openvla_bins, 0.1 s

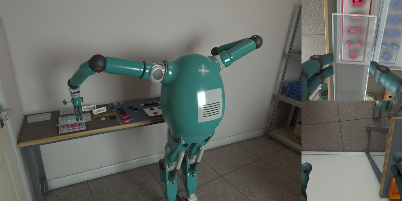R 516 -172 1775, -1 92 38, -90 16 -41, 126, tips 0 -75 146, 12 74 147, -12 74 147. L -480 107 1412, 0 92 39, -39 -36 85, 52, tips 0 35 145, 12 -34 146, -12 -34 146. Base. Camera 722, 1 -93 -38

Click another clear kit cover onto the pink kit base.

128 128 128 128 128 128 255 128 128 128 128 128 128 128 128 128 117 133 127 128 129 129 74 128 128 128 128 128 128 128 128 128 128 128 128
